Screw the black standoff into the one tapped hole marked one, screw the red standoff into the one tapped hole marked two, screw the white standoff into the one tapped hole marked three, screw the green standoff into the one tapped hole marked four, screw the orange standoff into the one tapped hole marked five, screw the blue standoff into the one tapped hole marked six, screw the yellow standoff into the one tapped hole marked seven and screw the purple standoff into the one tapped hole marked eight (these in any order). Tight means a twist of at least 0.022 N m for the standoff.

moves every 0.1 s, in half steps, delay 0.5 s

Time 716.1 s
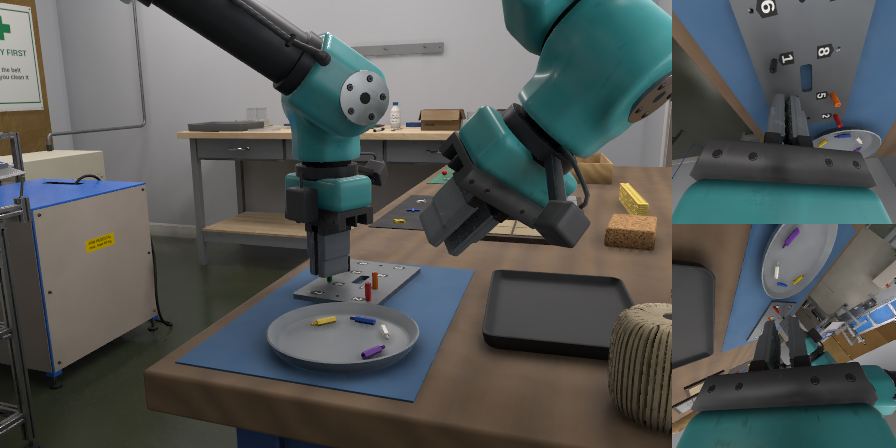C513 R520534377439573531422451462014 L494552415500600500560500420004

L500500500498604501500
L500500500498604501500
L500500500500604500500
L500500500500608500500
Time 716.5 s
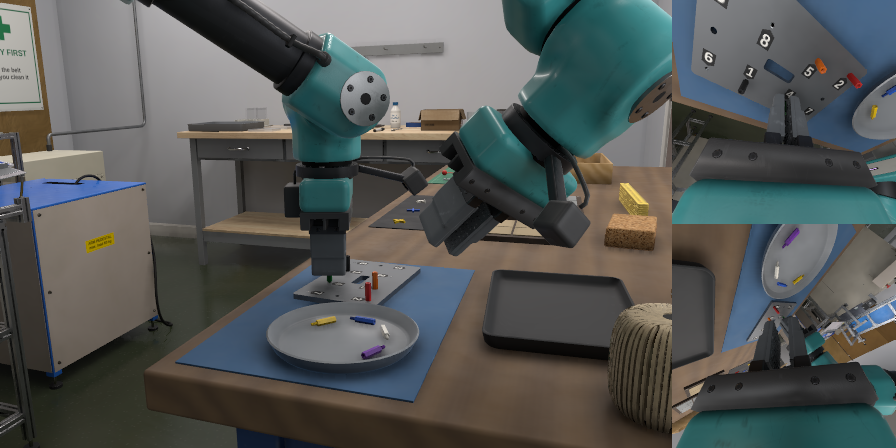C513 R520534377439573531422451462014 L494552415500600501484501401004

L500500500500606500500
L500500500500604500500
L500500500500606500500
L500500500500604500500
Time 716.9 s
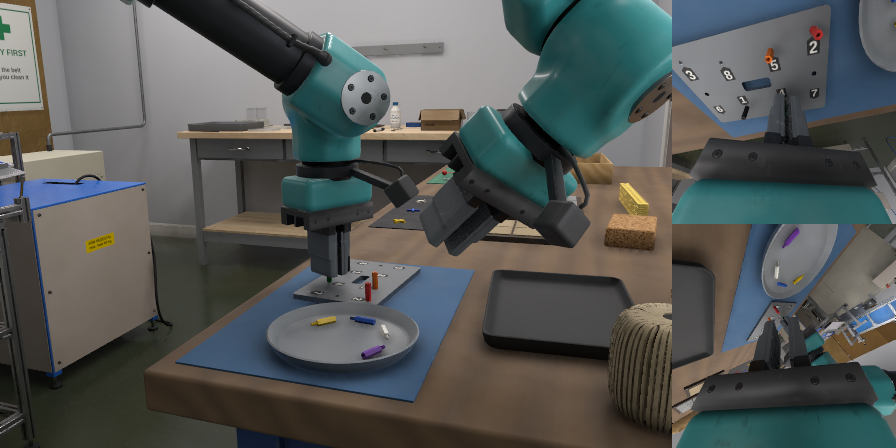C513 R520534377439573531422451462014 L494552415500600500425500434004

L500500500500594500500
L500500500500568500500
L500500500500544500500
L500500500500520500500
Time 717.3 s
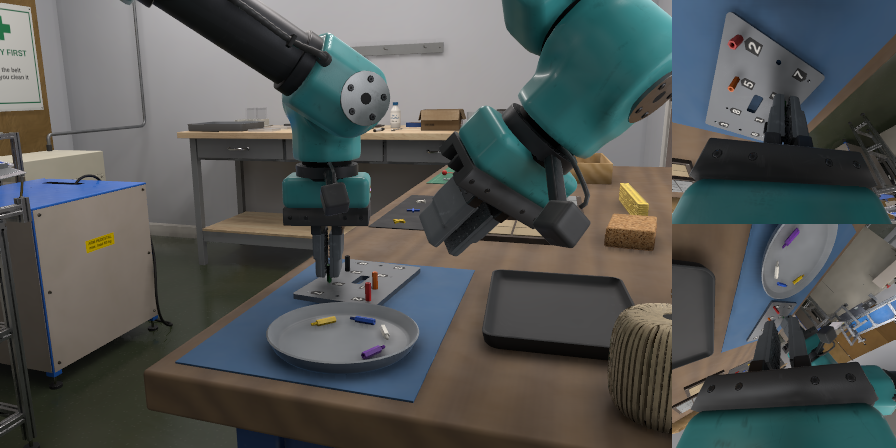C513 R520534377439573531422451462014 L494552415500600500402500519004

hold
hold
L500500500500480500510
L500500500500456500508
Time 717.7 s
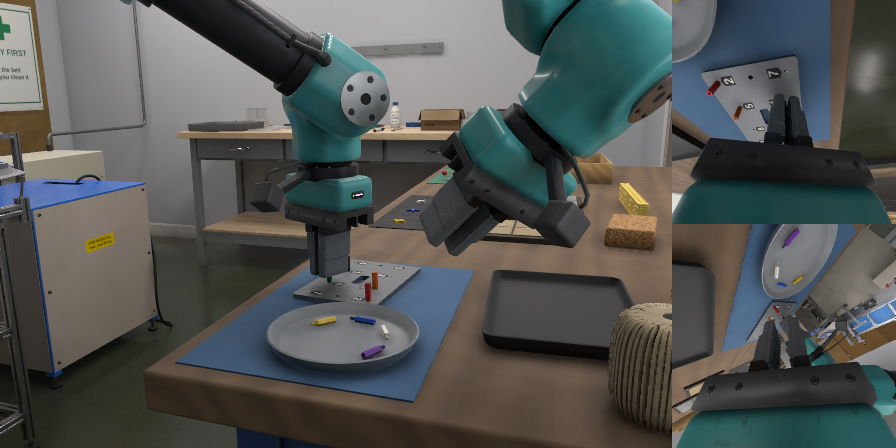C513 R520534377439573531422451462014 L494552415500600501435500576004

L500500500500430500500
L500500500500406500500
L500500500500398500500
L500500500500396500500
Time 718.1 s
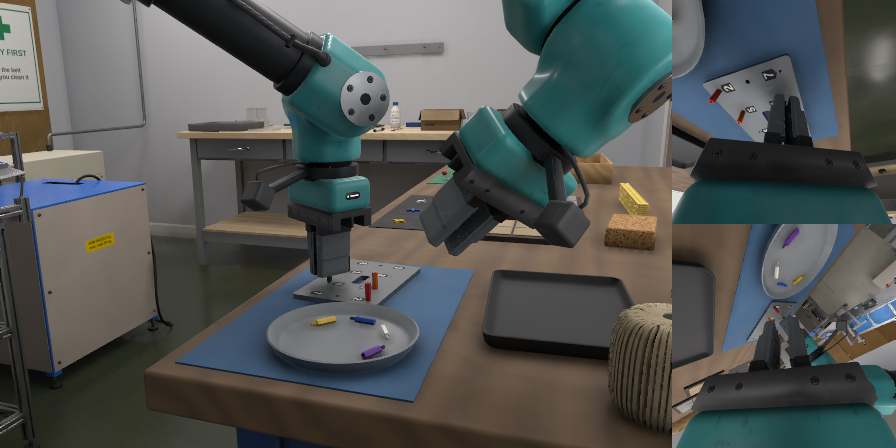C513 R520534377439573531422451462014 L494552415500600501442499581004

L500500500500396500500
L500500500500396500500
L500500500500396500500
L500500500502394499500
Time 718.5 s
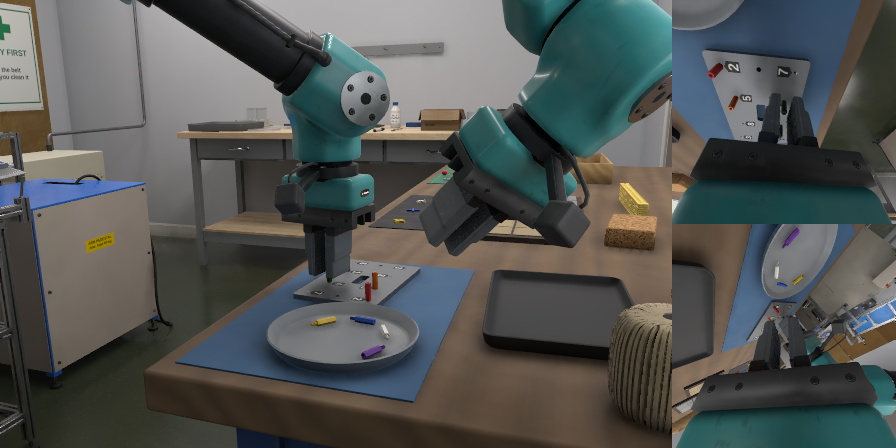C513 R520534377439573531422451462014 L494552415500600501410500543012

L500500500502396499500
L500500500500396500500
L500500500500396500500
L500500500500396500500
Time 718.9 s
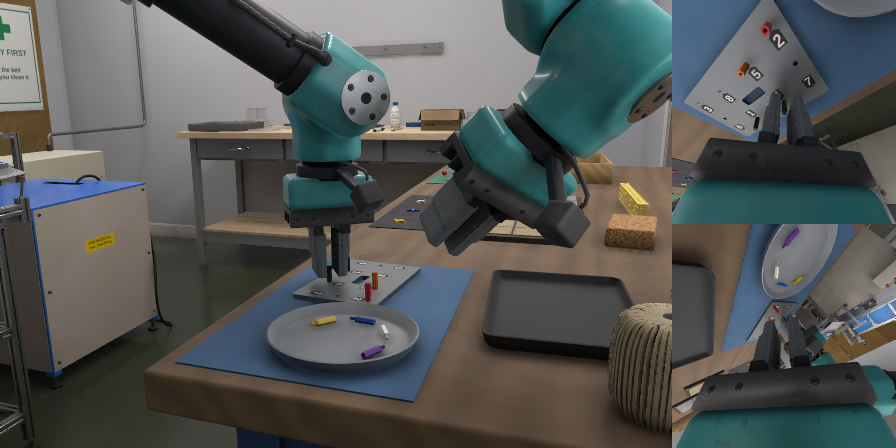C513 R520534377439573531422451462014 L495552415500600500403500476012

L500500500500394500500
L500500500500396500500
L500500500500396500500
L500500500500396500500
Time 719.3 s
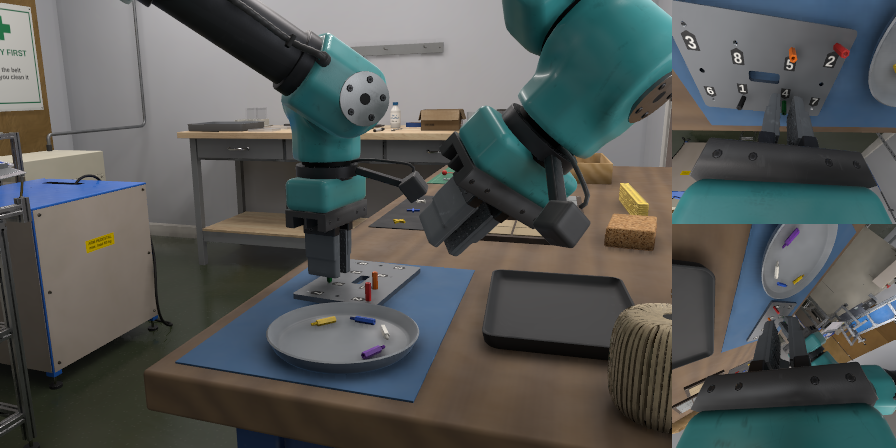C513 R520534377439573531422451462014 L494552415500600501459501409012

L500502500500394500500
L500500500502394499500
L500500500502394499500
L500500500500394500500
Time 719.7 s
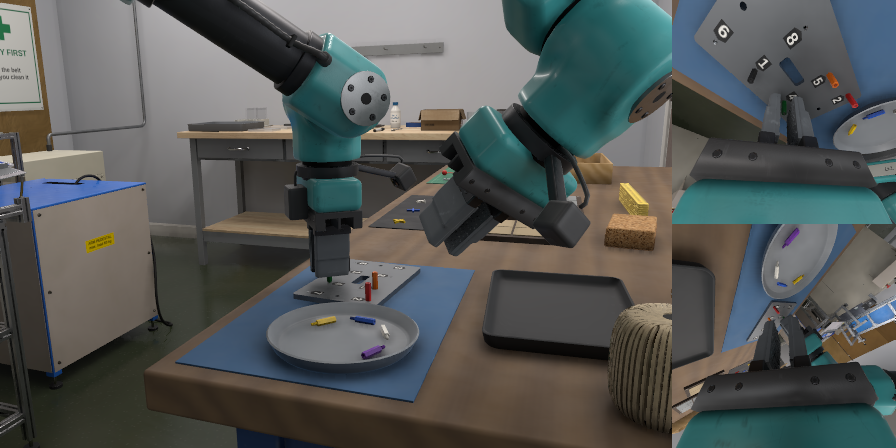C513 R520534377439573531422451462014 L494552415500600501537501407012

L500500500499396498500
L500500500500396500500
L500500500500394500500
L500500500502396499500
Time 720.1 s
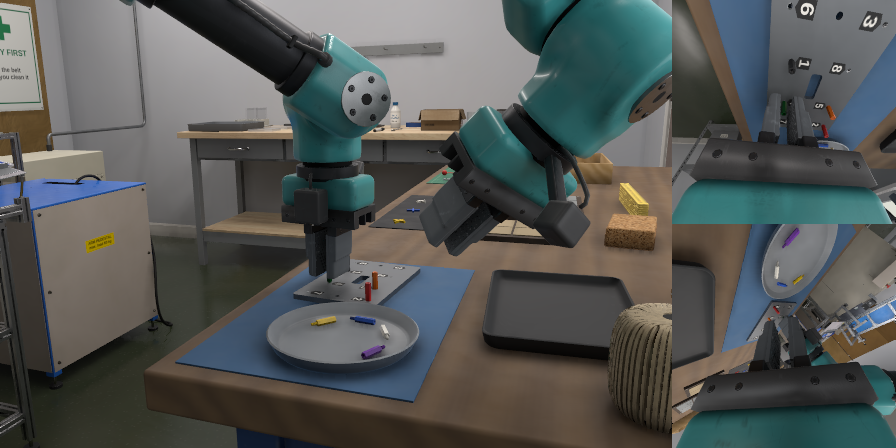C513 R520534377439573531422451462014 L494552415500600501592500461012

L500500500502396499500
L500500500500396500500
L500500500500396500500
L500500500500412500500
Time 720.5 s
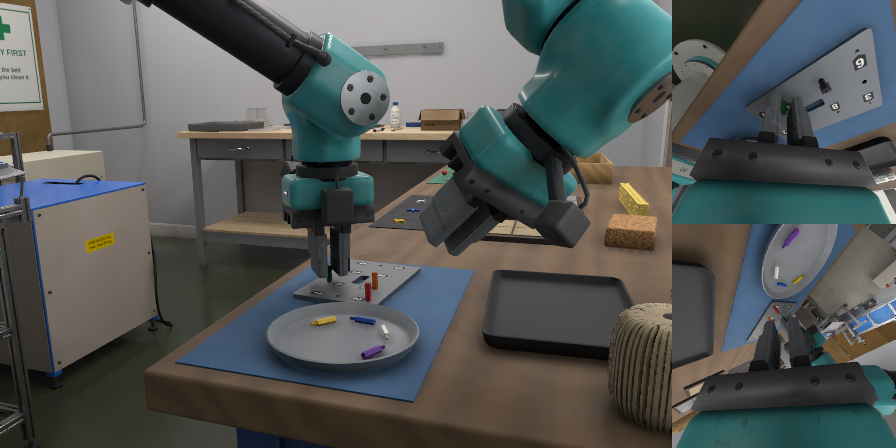C513 R520534377439573531422451462014 L494552415500600500595500530012

L500500500500438500496
L500500500500478500500
L500500500500520500500
L500500500500558500497
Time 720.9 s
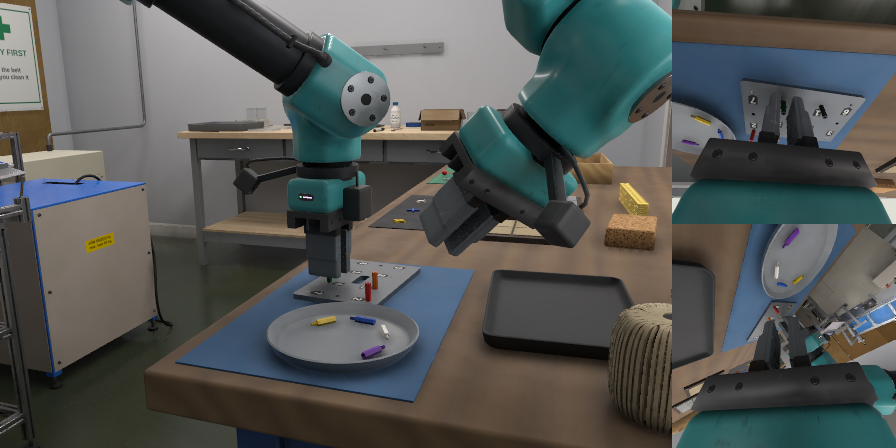C513 R520534377439573531422451462014 L495552415500600501546499589012

L500500500500588500500
L500500500500602500500
L500500500500606500500
L500500500500604500500
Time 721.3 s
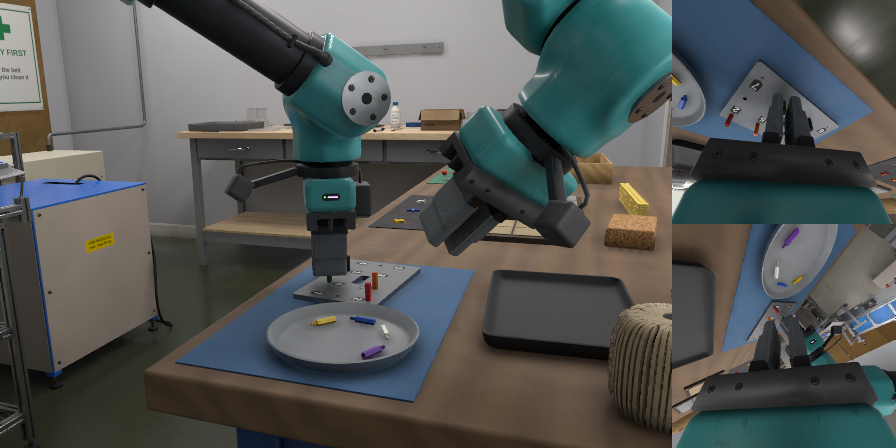C513 R520534377439573531422451462014 L495552415500600500492500600007

L500500500500606500504
L500500500500604500500
L500500500498604501500
L500500500498604501500
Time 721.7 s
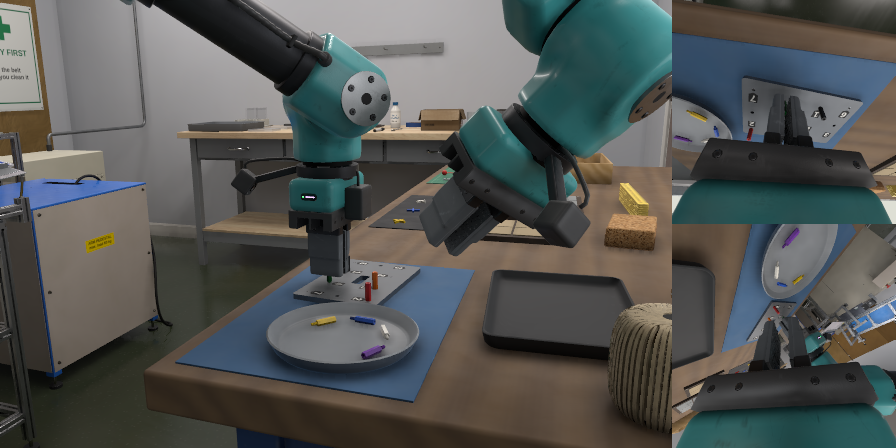C513 R520534377439573531422451462014 L495552415500600501540500592005

L500500500500606500500
L500500500500606500500
L500500500500606500500
L500500500500606500500
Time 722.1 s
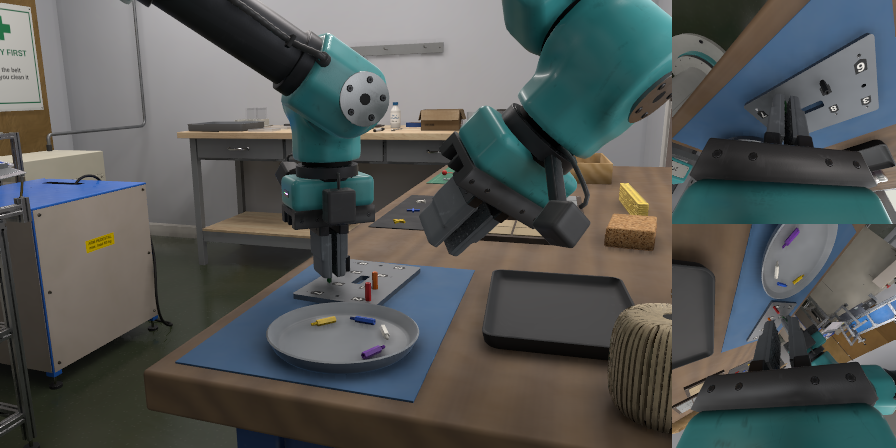C513 R520534377439573531422451462014 L495552415500600501597499526005

L500500500500606500500
L500500500500606500500
L500500500500606500500
L500500500501604502500
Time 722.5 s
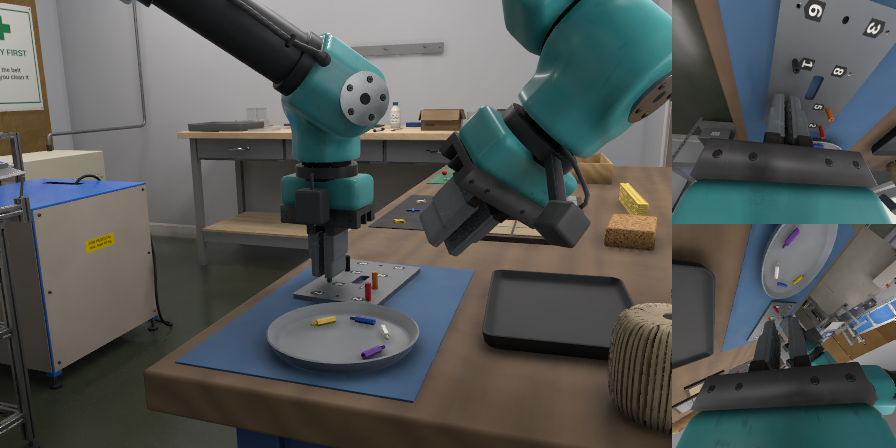C513 R520534377439573531422451462014 L494552415500600500591500459005

L500500500501604502500
L502500499500604500500
L502500499500606500500
L500500500500608500500
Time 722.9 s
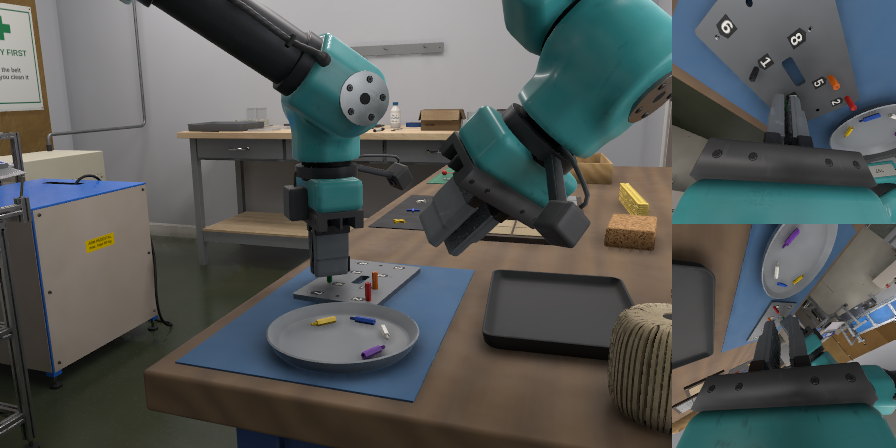C513 R520534377439573531422451462014 L494552415500600500524500403005

L500500500498604501500
L500500500498604501500
L500500500500604500500
L500500500500606500500
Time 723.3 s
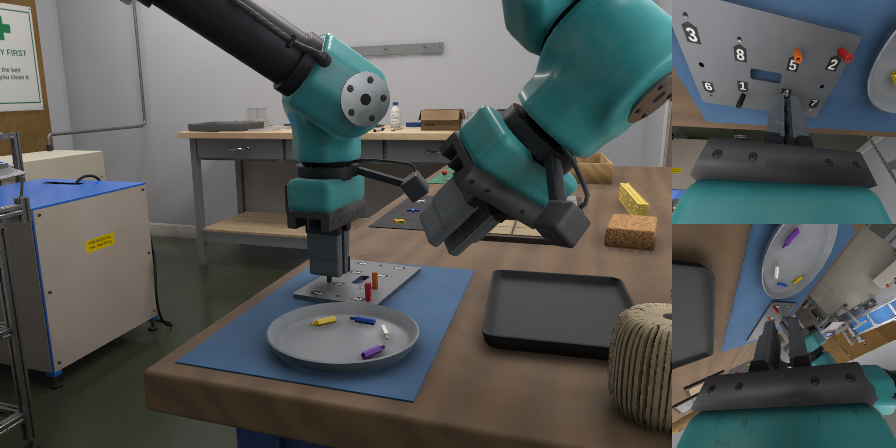C513 R520534377439573531422451462014 L494552415500600501448501415005

L500500500500604500500
L500500500500604500500
L500500500500594500500
L500500500500570500500
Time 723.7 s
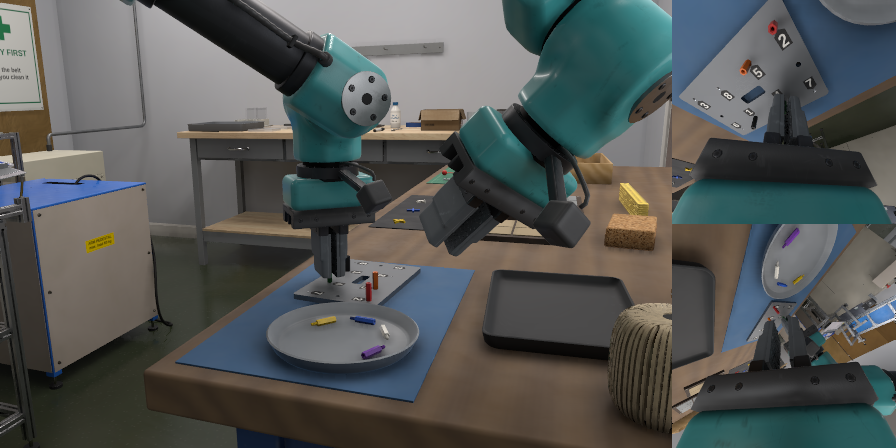C513 R520534377439573531422451462014 L495552415500600500405500469005

L500500500500542500500
L500500500500518500500
hold
hold
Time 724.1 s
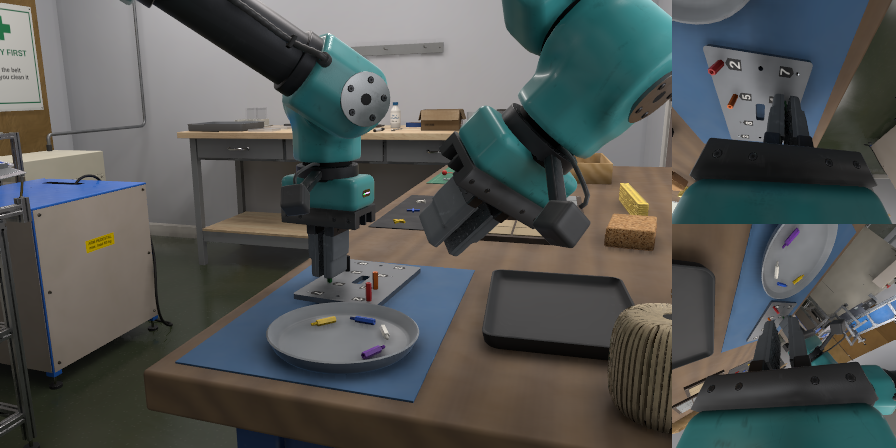C513 R520534377439573531422451462014 L495552415500600501417500555005

L500500500500482500510
L500500500500458500508
L500500500500428500500
L500500500500408500500
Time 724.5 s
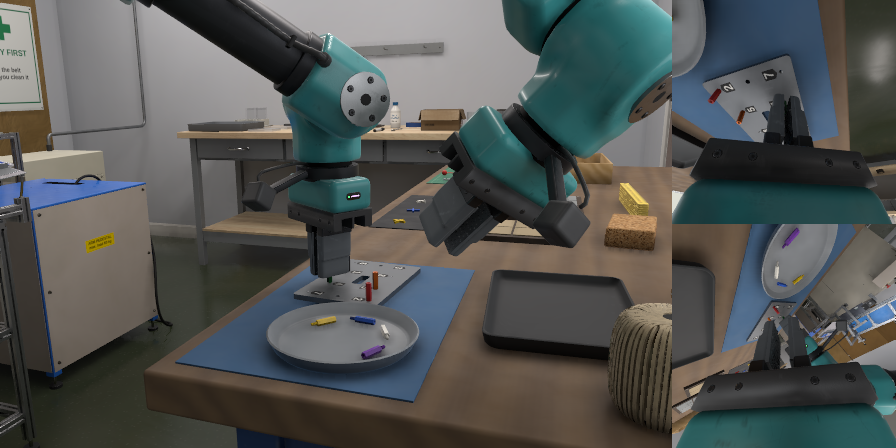C513 R520534377439573531422451462014 L495552415500600501441499581005

L500500500500396500500
L500500500500394500500
L500500500500394500500
L500500500500396500500
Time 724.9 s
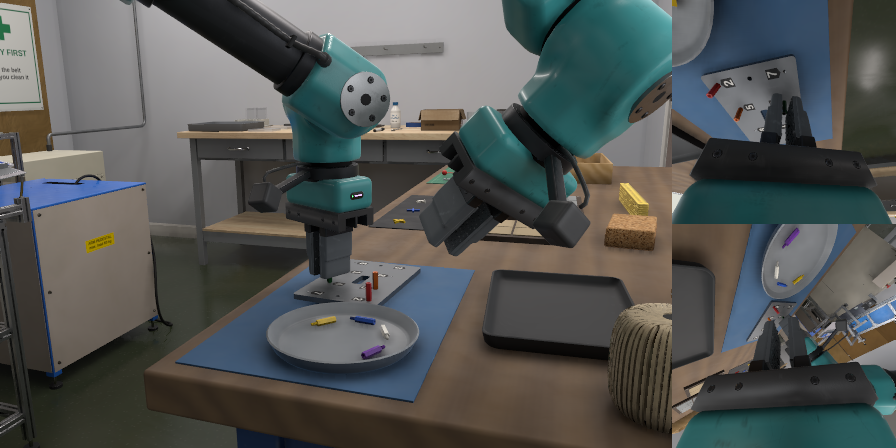C513 R520534377439573531422451462014 L495552415500600501430500571013

L500500500500396500500
L500502500502394499500
L500502500502396499500
L500500500500396500500
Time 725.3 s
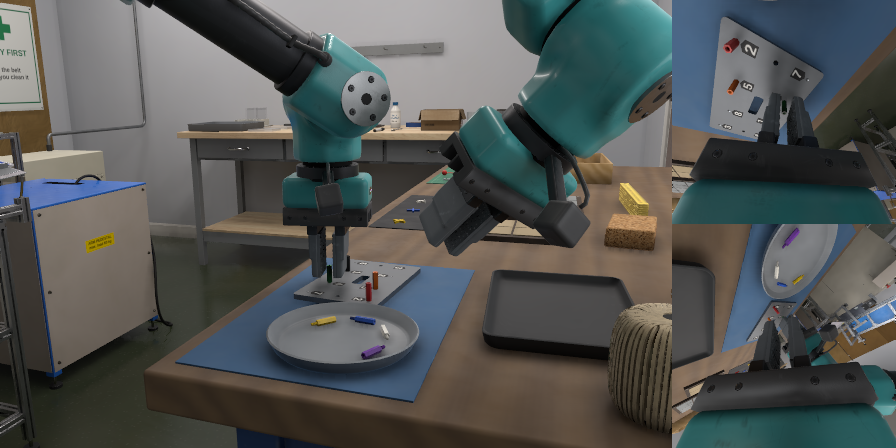C513 R520534377439573531422451462014 L495552415500600500400500505013

L500498500500394500500
L500500500500394500500
L500500500500394500500
L500500500500394500500
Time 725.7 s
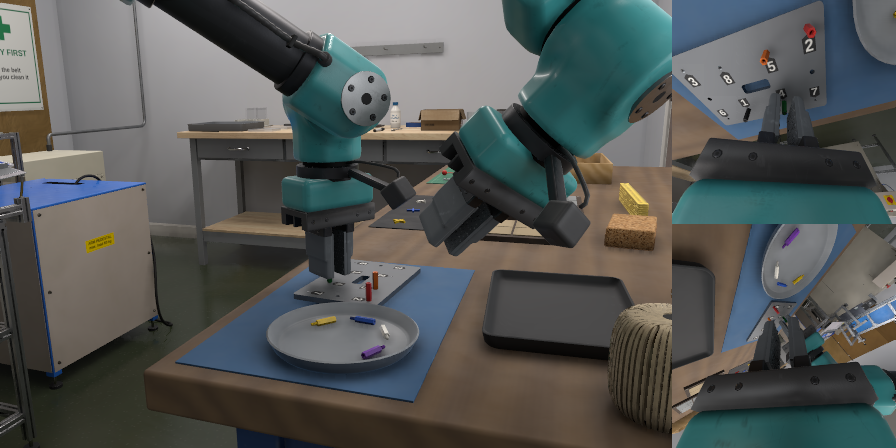C513 R520534377439573531422451462014 L495553415500600501427501432013

L500500500500396500500
L500500500500396500500
L500500500502396499500
L500500500502394499500
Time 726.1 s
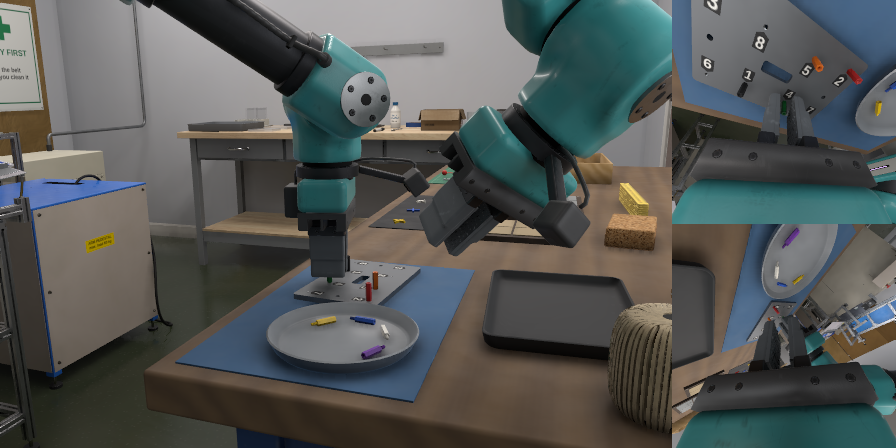C513 R520534377439573531422451462014 L495552415500600501498501400013

L500500500500396500500
L500500500499396498500
L500500500499396498500
L500500500500396500500
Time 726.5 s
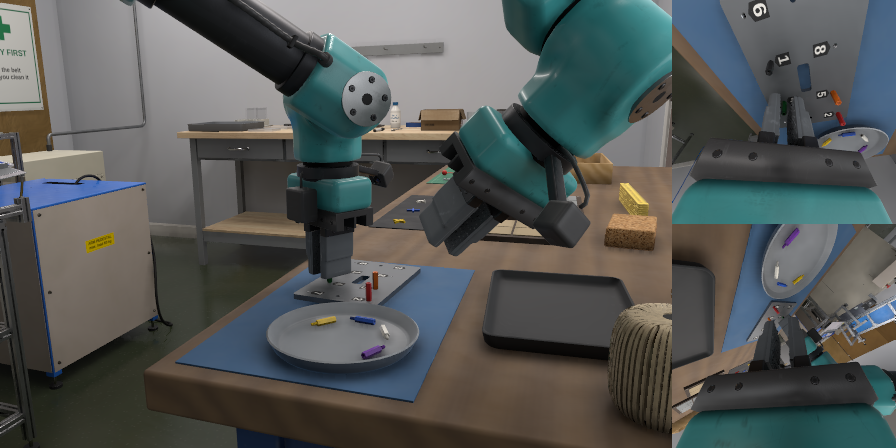C513 R520534377439573531422451462014 L495552415500600500570500429013

L500500500500396500500
L500500500500396500500
L500500500500394500500
L500500500500396500500
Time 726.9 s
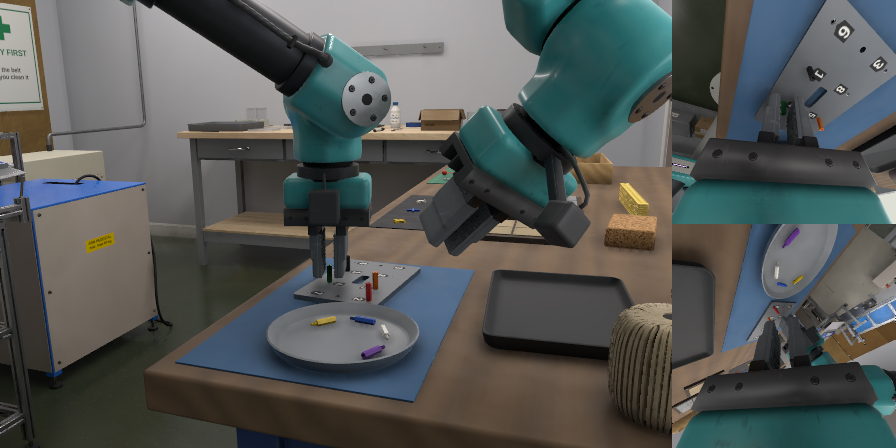C513 R520534377439573531422451462014 L495552415500600501600500500013

L500500500502394499500
L500500500502412499500
L500500500500438500496
L500500500500478500500
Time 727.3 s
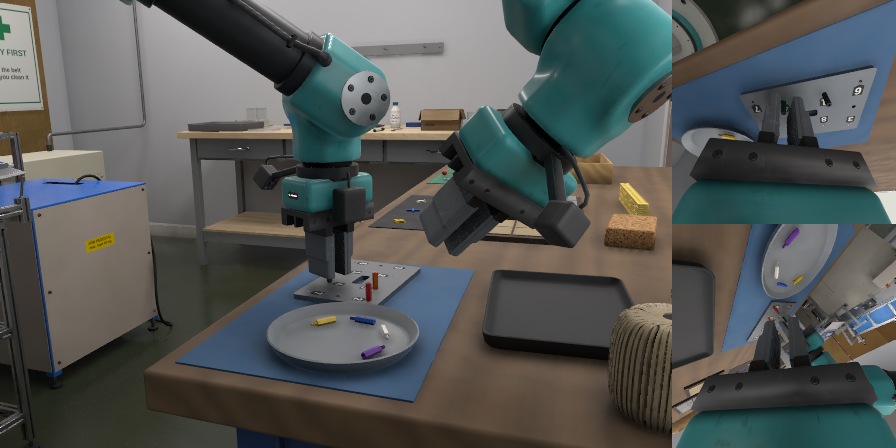C513 R520534377439573531422451462014 L495552415500600500569500572013

L500500500500522500497
L500500500500560500500
L500500500500588500500
L500500500500602500500
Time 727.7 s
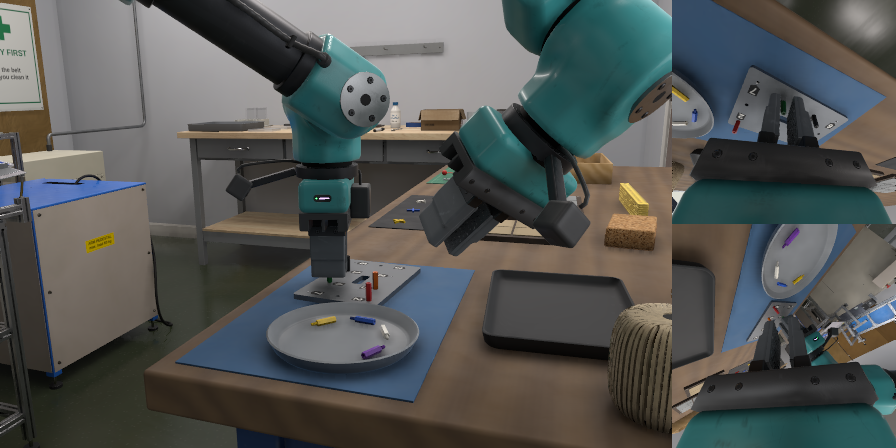C513 R520534377439573531422451462014 L495552415500600501502499600013

L500500500500606500500
L500500500500604500500
L500500500501604502500
L500500500501606502500
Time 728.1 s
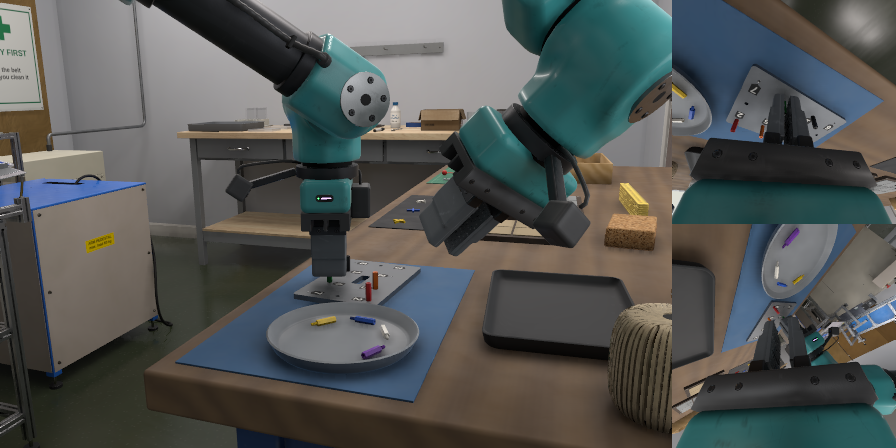C513 R520534377439573531422451462014 L495553415500600501512499599005

L500500500498604501500
L500500500498604501500
L500500500500604500500
L500500500500604500500
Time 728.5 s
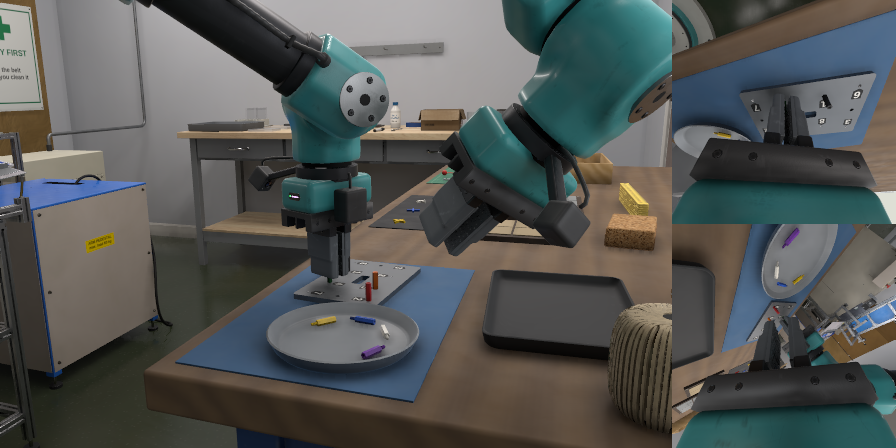C513 R520534377439573531422451462014 L495553415501600501579499562005

L500500500500606500500
L500500500500606500500
L500500500500604500500
L500500500501606502500
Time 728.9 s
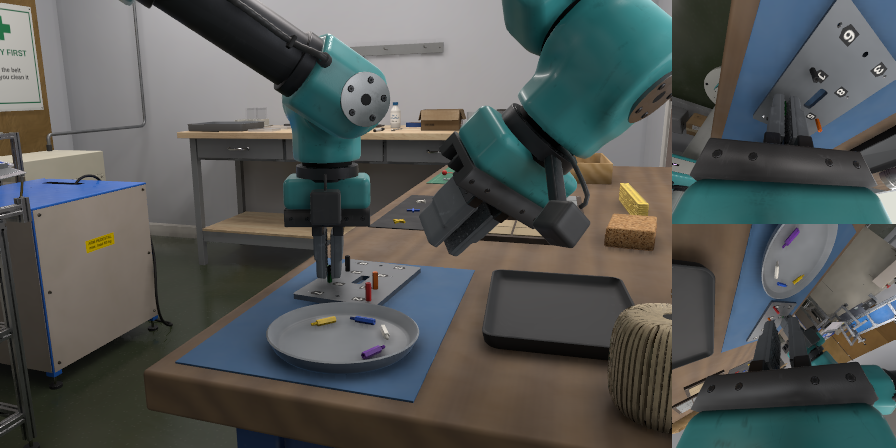C513 R520534377439573531422451462014 L495553415500600500600500497005

L500500500501606502500
L500500500500604500500
L500500500498604501500
L500500500498604501500
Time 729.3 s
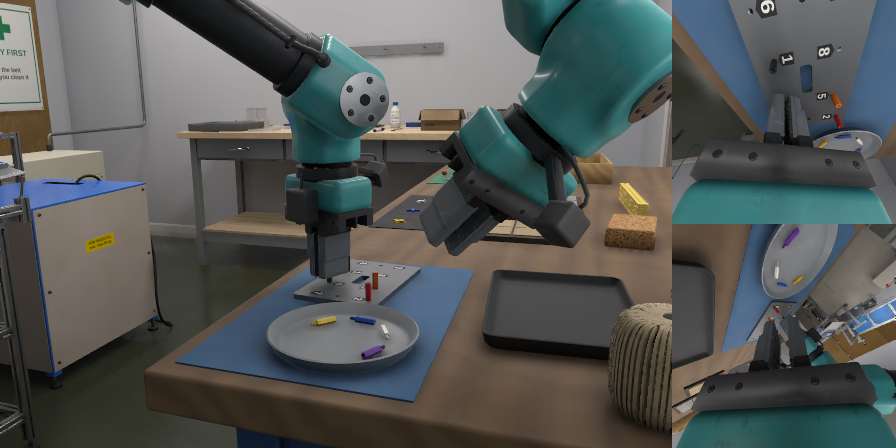C513 R520534377439573531422451462014 L495553415500600501560500420005

L500500500500604500500
L500500500500606500500
L500500500500604500500
L500500500500604500500
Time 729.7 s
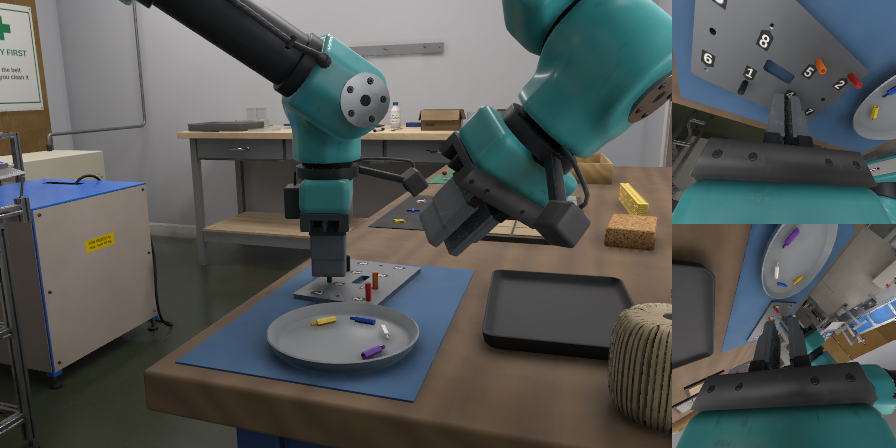C513 R520534377439573531422451462014 L494553415500600501494501400005

L500500500500606500500
L500500500500604500500
L500500500500604500500
L500500500500604500500
